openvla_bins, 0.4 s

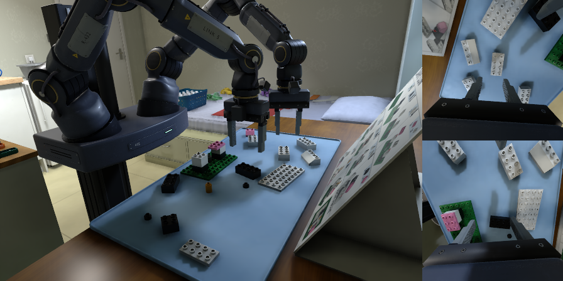R 96 10 735, 6 94 35, 79 17 -59, 78. L 230 -30 818, 6 94 34, -97 -1 22, 46. Base. Camera 346, -7 -94 -34

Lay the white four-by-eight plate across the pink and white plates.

178 153 95 129 140 131 180 128 128 128 128 128 128 106 128 128 128
